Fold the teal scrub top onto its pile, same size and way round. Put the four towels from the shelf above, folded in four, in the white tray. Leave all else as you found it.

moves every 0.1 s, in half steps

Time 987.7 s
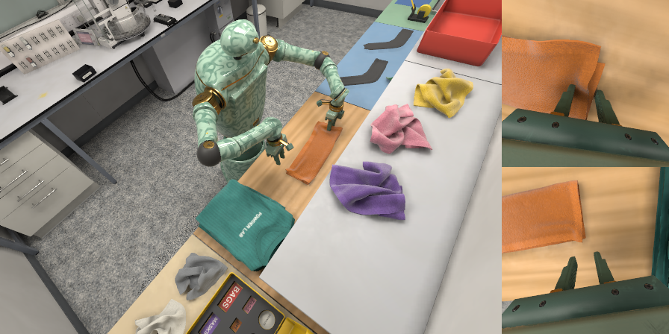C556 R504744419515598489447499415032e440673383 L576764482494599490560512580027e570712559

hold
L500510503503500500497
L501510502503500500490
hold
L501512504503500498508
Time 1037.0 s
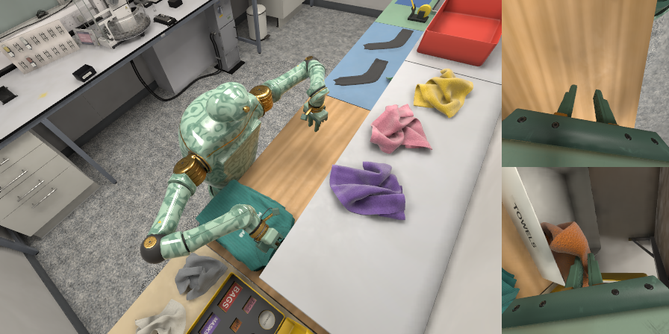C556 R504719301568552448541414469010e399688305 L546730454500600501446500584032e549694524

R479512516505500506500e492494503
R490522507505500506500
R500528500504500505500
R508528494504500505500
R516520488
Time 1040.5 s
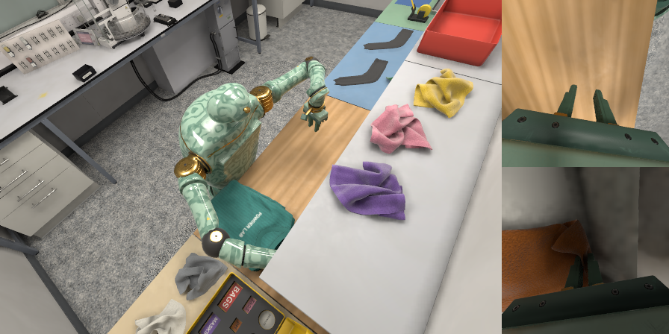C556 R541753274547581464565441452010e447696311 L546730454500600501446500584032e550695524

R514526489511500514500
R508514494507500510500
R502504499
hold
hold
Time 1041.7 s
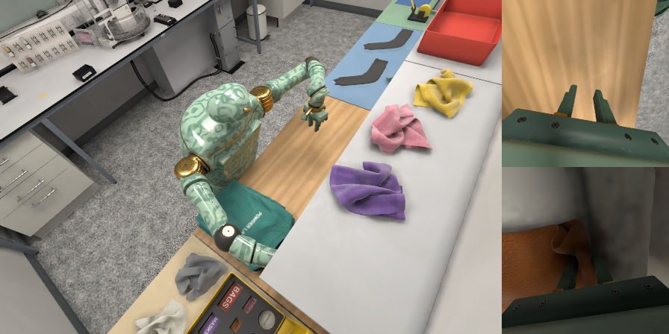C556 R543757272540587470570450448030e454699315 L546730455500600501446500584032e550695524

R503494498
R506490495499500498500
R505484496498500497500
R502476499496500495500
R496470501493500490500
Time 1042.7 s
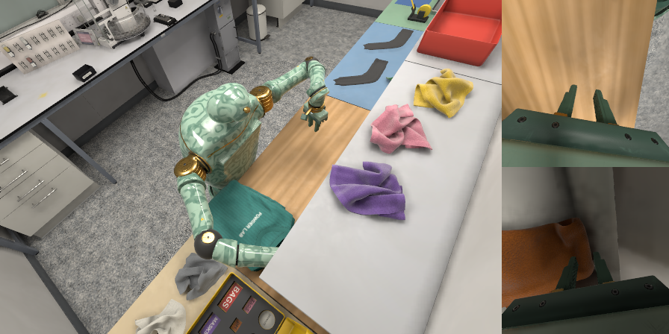C556 R540744275555572458558431457030e439692308 L546730454500600501446500584032e550695524

R468460524488500481500e444482485
R465460523488500481500
R465460526488500484500
R465462526490500487500
R465464526493500490500
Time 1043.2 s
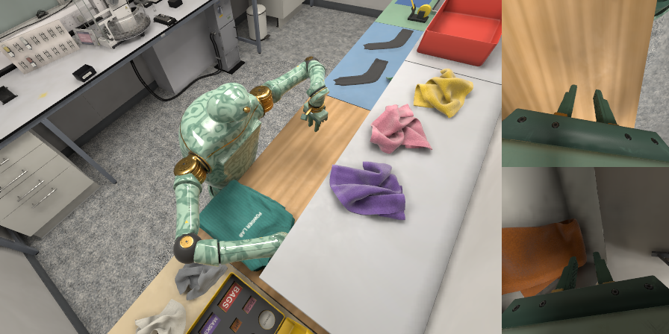C556 R531734281565558451546418465030e424689305 L546730455500600501446500584032e550695524

R463466527495500494500
R463466527496500495500
R463466527496500495500
R463466527496500495500
R462466529496500495500
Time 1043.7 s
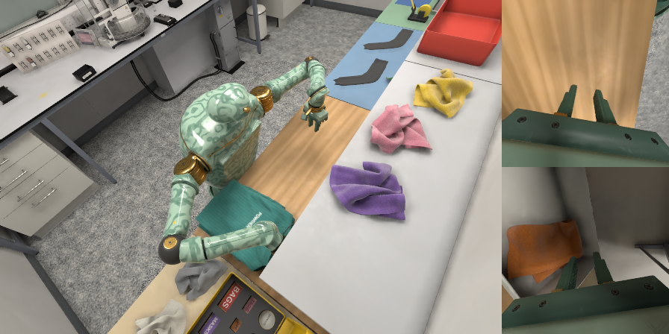C556 R521725289568552449542415469030e413687304 L546730454500600501446500584032e550695524

R471474522496500495500
R486488511
hold
hold
hold
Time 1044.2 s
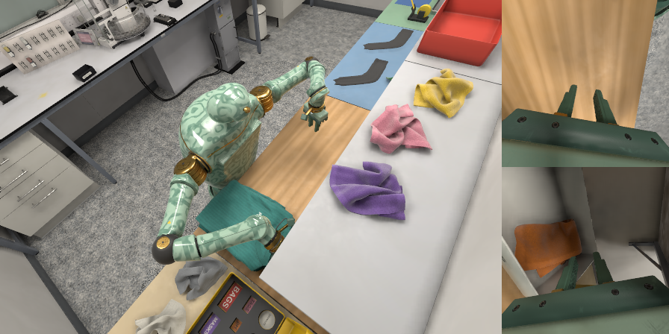C556 R517722292569550448540413470030e409687304 L546730455500600501446500584032e550695524

hold
hold
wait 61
R524518482506502501510
R550538463512506499500e552506499
R559548456514508499500
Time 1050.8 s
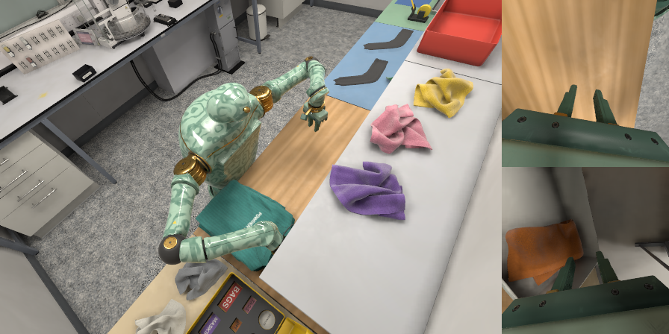C556 R524727286568553449539415465040e415688304 L546730454500600501446500584032e550695524

R553542461516510498500
R536532471518516494500
R523526480521520492500
R516522485524522489500
R515520486526524491500
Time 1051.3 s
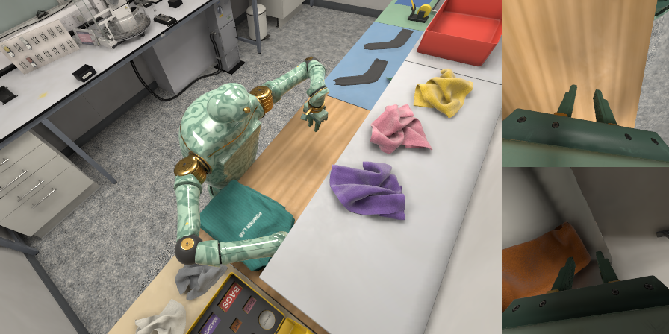C556 R532735280563558449526422443040e426692305 L546730454500600501446500584032e550695524

R515520486524524492500
R515522486523522490500
R515520486523522490500
R512522486523524490500
R507516492522524489500
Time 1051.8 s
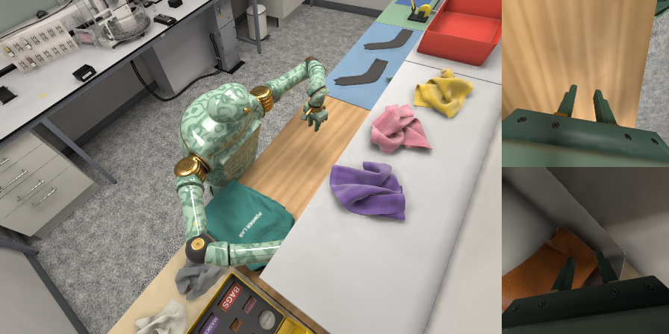C556 R536741276557564449506435424040e433696306 L546730454500600501446500584032e550695524

R500516497520526490500
R497512500520526490500
R497514500520526490500
R496514498520526490500
R496514498520526490500
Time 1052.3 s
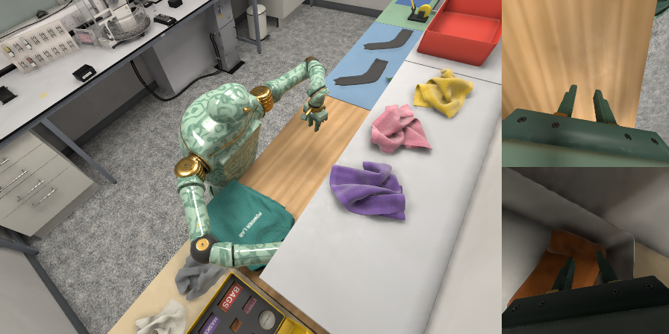C556 R536745275551569449481451415040e435699306 L546730454500600501446500584032e550695524

R497516500520526490500
R497514500520526490500
R496514501518526491500
R496512501520526493500
R494510502520526493500
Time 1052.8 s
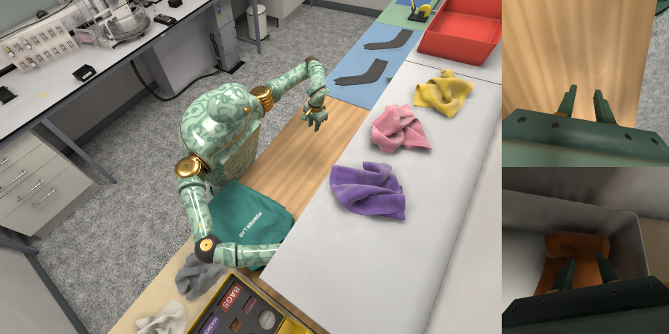C556 R535749275545574450457470415040e438702307 L546730455500600501446500584032e550695524

R491510504521528494500
R488508504519528496500
R490508503519528496500
R491508504519528496500
R489508506519528496500
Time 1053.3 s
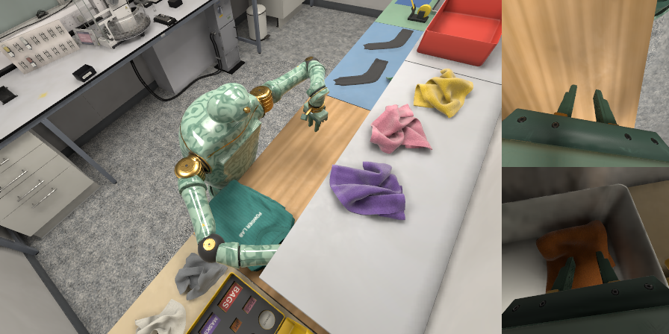C556 R533752276537580453437485424040e440703308 L546730454500600501446500584032e550695524

R489508506518528494500
R489508506519526496500
R488508507520524500500
R483510510521520504500
R475512514524514512500
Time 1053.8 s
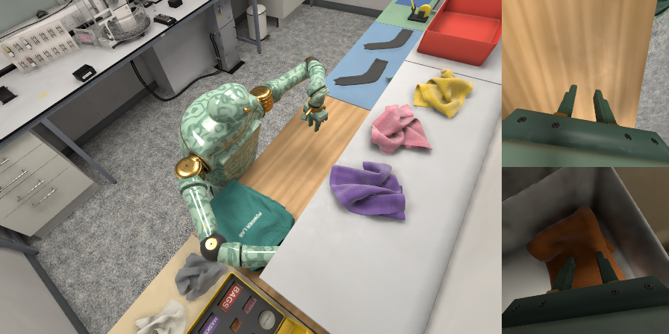C556 R529755278527589463420499440040e442704309 L546730455500600501446500584032e550695524

R472510516525510516500
R481506512516504511500
hold
R497498502501500502500
R498498501
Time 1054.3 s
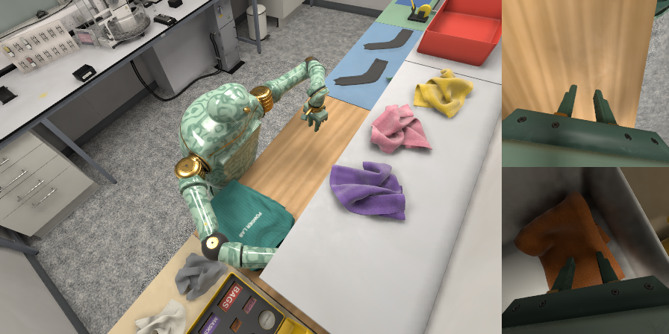C556 R526756280520593471418500442040e443703309 L546730454500600501446500584032e550695524

hold
hold
R497508502504500502500
R494516505509500506500
R492520503512500509500
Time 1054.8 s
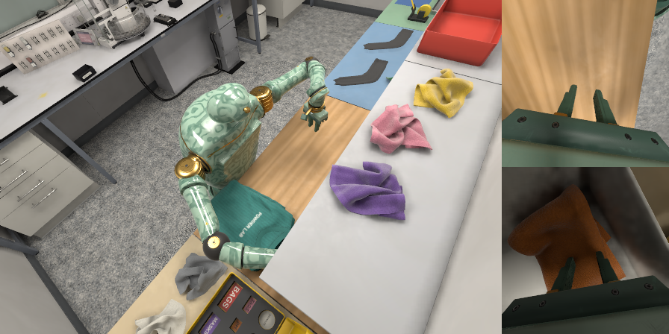C556 R525759281518595475418500442040e444703310 L546730454500600501446500584032e550695524

R492516503510500507500
R495510504506500505500
hold
hold
hold
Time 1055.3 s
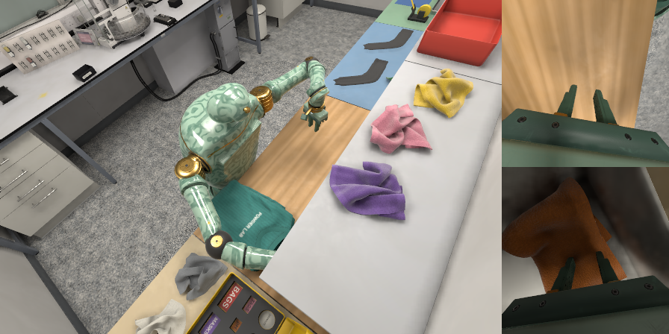C556 R524760281515597479418500442040e446704311 L546730455500600501446500584032e550695524

R497504500500500500490
R497504500500500500490
R499504498500500500490
R499504498500500500490
R499504498500500500490
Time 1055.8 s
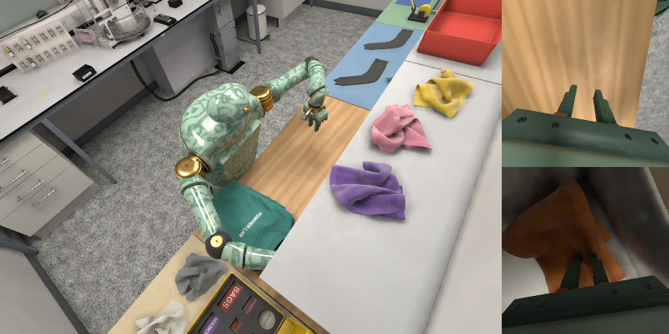C556 R524760281515597479418500442021e446704311 L546730455500600501446500584032e550695524

R497504500500500500490
R497504500498500501494
R499504498498500501494
hold
hold
hold
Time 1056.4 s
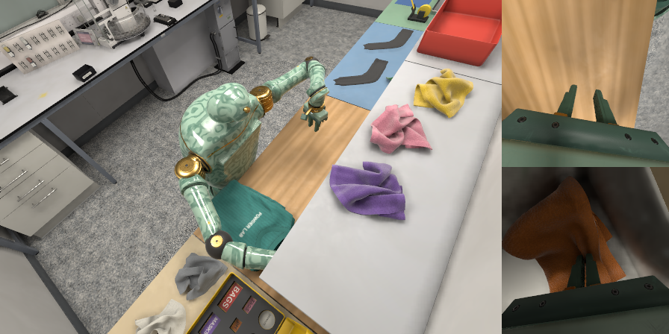C556 R524761281515597479418500442005e446704311 L546730455500600501446500584032e550695524

R498502497500500500490
hold
hold
R499504498
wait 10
R499502498497500500500
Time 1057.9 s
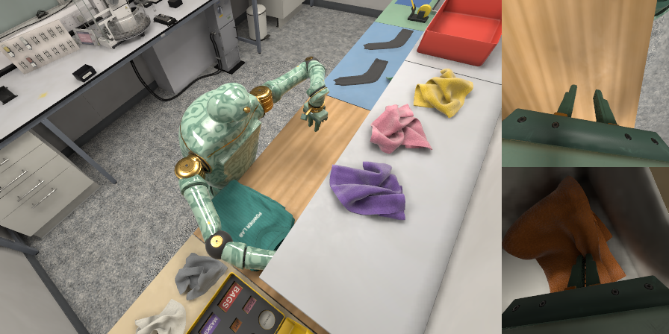C556 R524761281515597479419500442004e446704311 L546730455500600501446500584032e550695524

R512492499490494493500
R527480500481488484500
R536470501477486480500
R537468503474484479500
R532470503475482484500
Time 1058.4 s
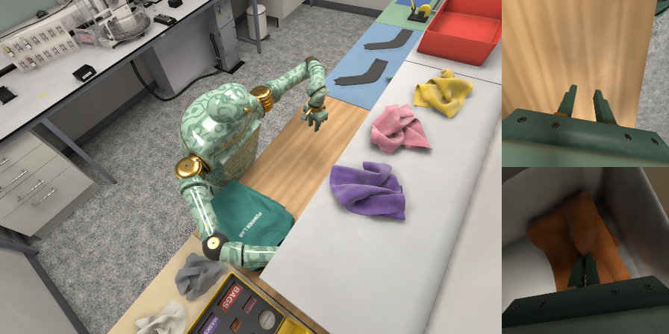C556 R531755281529590466425500434004e443704309 L546730454500600501446500584032e550695524

R528476507479478488500
R523480508478474494500e496492498
R522484509478472497500e499490498
R522486509479472498500
R520488510479472498500
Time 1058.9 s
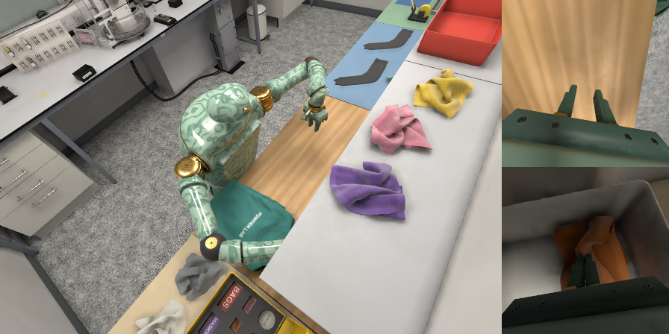C556 R537751283541581458439490421004e442702309 L546730455500600501446500584032e550695524

R520486510477472500500
R520486510477472500500
R520486513478472501500
R516486515478474504500
R514482519478474507500
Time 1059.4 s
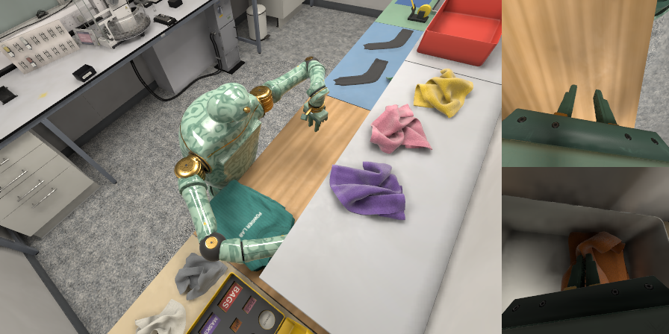C556 R543747286553572454462471412004e442702309 L546730454500600501446500584032e550695524

R514482522478474507500
R514482522478474507500
R514484522476476508500
R513484520476476508500
R514482522476474508500
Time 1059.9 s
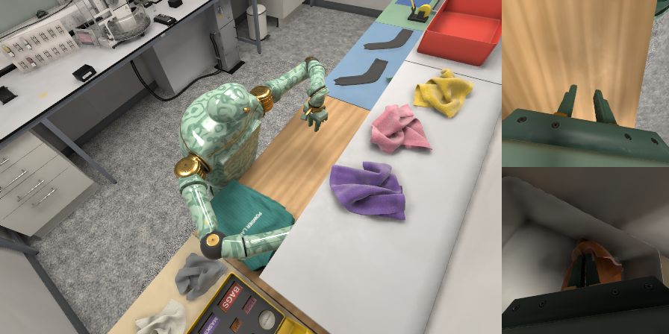C556 R547743291558566452483452414004e444699309 L546730454500600501446500584032e550695524

R514484522476474508500
R512482523476476508500
R510478530476476508500
R507476540476476508500
R505474544476476508500
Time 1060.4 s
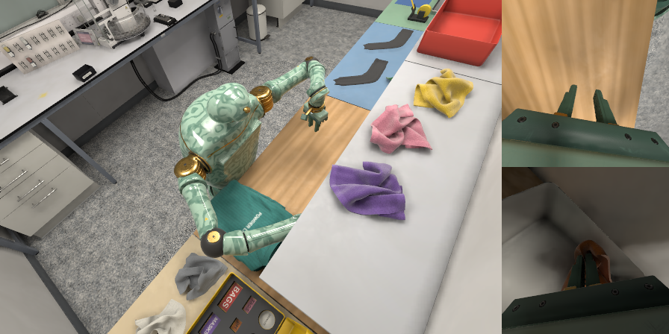C556 R550738298564560452506434425004e445695310 L546730454500600501446500584032e550695524

R503474545476476508500
R505472546476478508500
R506474548476478508500
R507472552478476507500
R505472561479476506500
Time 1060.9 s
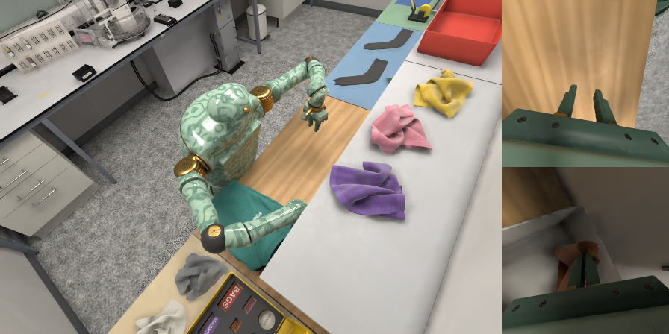C556 R552731312570554454527420446004e447688312 L546730455500600501446500584032e550695524

R508472574482478503500e518472514
R509472586487478502500e520468517
R511472592491476502500e524474519
R511474592493478500500e524478519
R514478592496480501500e530482523
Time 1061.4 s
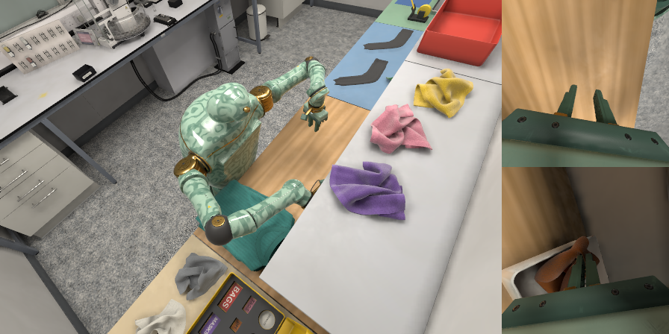C556 R554725331577551462537415461004e452681316 L546730455500600501446500584032e550695524

R515482594498480501500e531484524
R514484596501480502500
R511486594502482503500
R502484593506486505500
R493484595509490508500
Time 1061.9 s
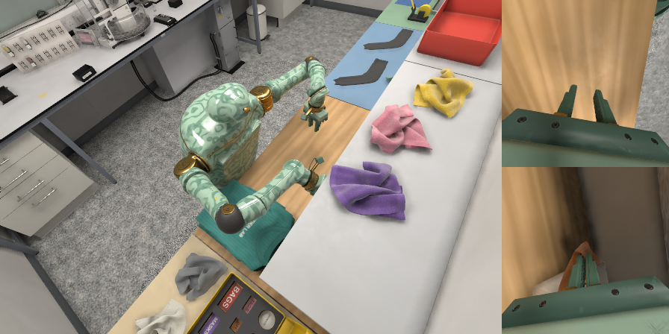C556 R558720358581553476545417468004e461678323 L546730454500600501446500584032e550695524

R489482596510492507500
R487480592512494509500
R482470583514500512500
R477458577516506515500
R474448572518510517500
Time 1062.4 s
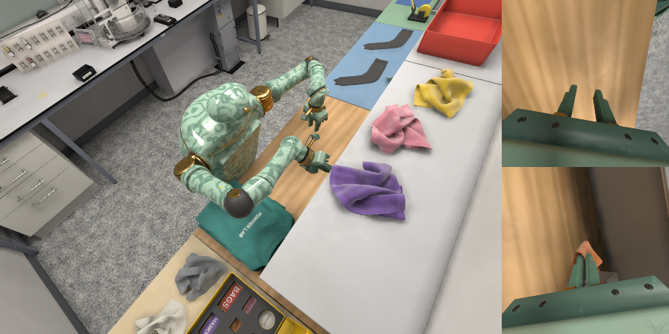C556 R554713381576563485553426459004e468671333 L546730454500600501446500584032e550695524

R471446569518512517500
R473444560519516516500
R474442552519518516500
R475438541519520516500
R475436534518524517500
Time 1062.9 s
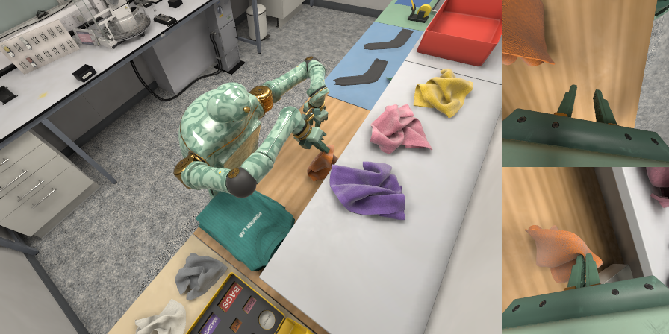C556 R547698397564575486555442440004e471660345 L546730455500600501446500584032e550695524

R476436528518526517500
R476436528518526514500
R478438524517526512500
R480442520517528512500
R482446516517528512500
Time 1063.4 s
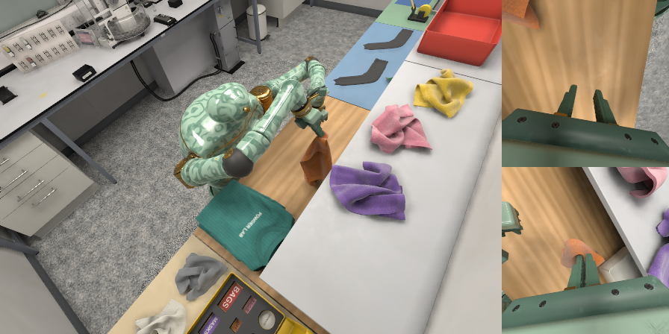C556 R542682403550586486544461420004e470650357 L546730455500600501446500584032e550695524

R486450511517530510500
R486452508516530508500
R484452509514530509500
R486450511514530509500
R488454511513528508500
